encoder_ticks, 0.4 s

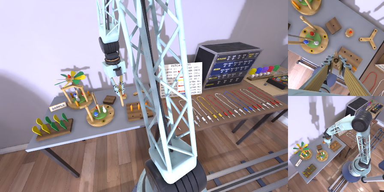R joints 24 21 122 -5 35 -6, 578 -259 213, 1 -6 -100, -25 -97 5, 16. Torso joints 42. Base. Camera 33 143 722, 48 -60 -64, -78 -62 0
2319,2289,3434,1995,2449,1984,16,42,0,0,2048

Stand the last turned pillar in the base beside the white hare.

2234,2318,3412,2050,2464,1921,9,42,0,0,2048
